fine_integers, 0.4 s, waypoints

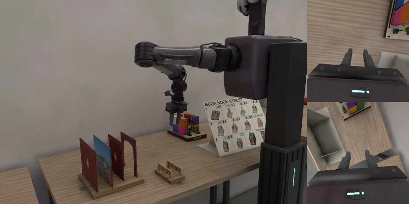R 431 -297 303, 11 29 -95, 94 -35 0, 42. L 373 225 156, 21 -1 -98, -3 -100 0, 32. Base. Camera -694 1031 532, 83 -52 -19, -54 -84 -2
43064,-29706,30253,-24124,-16750,-3870,4231,37343,22523,15571,31179,-393,3354,3190,0,0,0

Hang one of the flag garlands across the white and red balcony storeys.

43116,-29726,30172,-24128,-16755,-3865,4231,36499,25179,14261,31235,-389,3310,3189,-21,0,0
